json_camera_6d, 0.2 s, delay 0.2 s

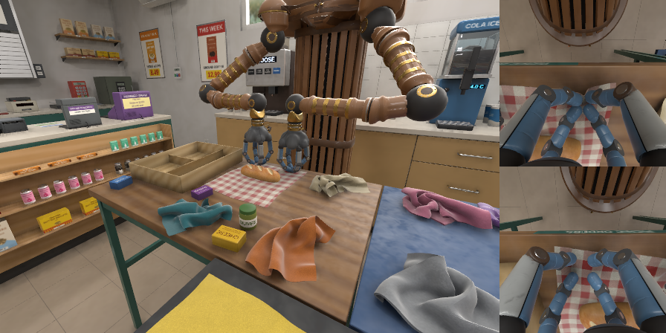R 40 -23 1110, 2 94 35, 19 34 -92, 34, tips 0 -29 178, 25 0 176, 0 25 176, -25 0 177. L 192 13 1011, 2 93 36, 98 -9 17, 15, tips 0 19 173, 14 0 171, 0 -15 171, -14 0 171. Base. Camera 391, -2 -93 -36
{"right": {"position": [0.040, -0.023, 1.110], "rotation": [0.982, -0.083, 0.171, 0.189, 0.344, -0.920], "gripper": 0.034, "thumb": [0.000, -0.029, 0.178], "index": [0.025, 0.000, 0.176], "middle": [0.000, 0.025, 0.176], "ring": [-0.025, 0.000, 0.177]}, "left": {"position": [0.192, 0.013, 1.011], "rotation": [-0.191, -0.347, 0.918, 0.981, -0.086, 0.172], "gripper": 0.015, "thumb": [0.000, 0.019, 0.173], "index": [0.014, 0.000, 0.171], "middle": [0.000, -0.015, 0.171], "ring": [-0.014, 0.000, 0.171]}, "base": [0.000, 0.000, 0.000]}

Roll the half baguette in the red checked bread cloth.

{"right": {"position": [0.040, -0.023, 1.110], "rotation": [0.982, -0.083, 0.171, 0.189, 0.344, -0.920], "gripper": 0.025, "thumb": [0.000, -0.022, 0.175], "index": [0.018, 0.000, 0.173], "middle": [0.000, 0.017, 0.173], "ring": [-0.017, 0.000, 0.174]}, "left": {"position": [0.192, 0.013, 1.011], "rotation": [-0.191, -0.347, 0.918, 0.981, -0.086, 0.172], "gripper": 0.000, "thumb": [0.000, 0.014, 0.172], "index": [0.007, 0.000, 0.169], "middle": [0.000, -0.008, 0.169], "ring": [-0.007, 0.000, 0.168]}, "base": [0.000, 0.000, 0.000]}
